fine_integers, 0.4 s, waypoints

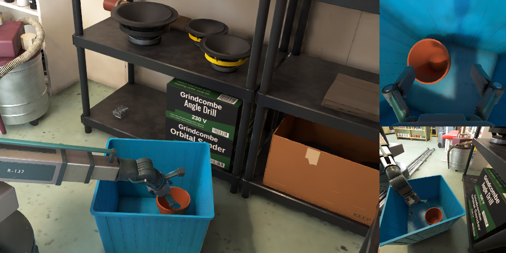R 600 -420 102, 53 -24 -81, -65 -73 -21, 96. Base. Camera -434 -997 1264, 73 37 -58, 49 -87 6
59967,-42023,10201,27482,-11409,9543,9598,0,0,0

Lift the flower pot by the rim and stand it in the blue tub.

55921,-39920,20456,27595,-12807,7849,9600,3,27,0
